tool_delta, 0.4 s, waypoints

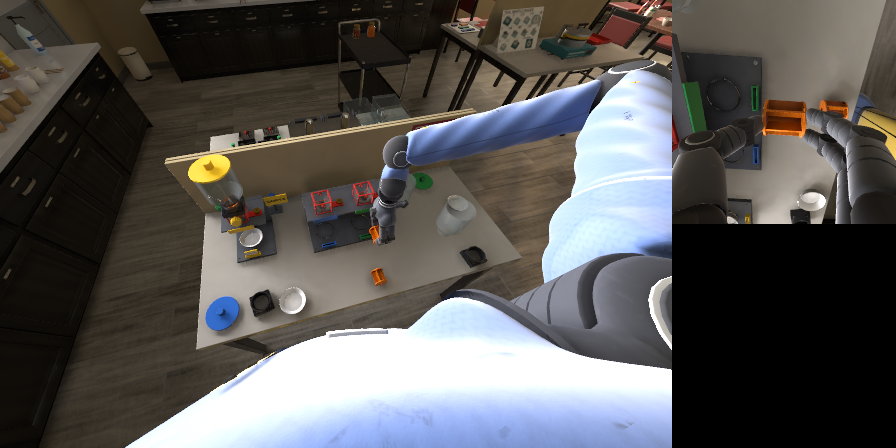R 163 746 465, -1 100 1, 26 1 -96, 50, tips 0 -36 176, 15 36 178, -15 36 178. Base. Head -15 56. Camera 928, 0 83 56, 100 0 0

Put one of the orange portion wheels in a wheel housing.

R497403371499501500485t500522494i500483496m500483496 B500500500
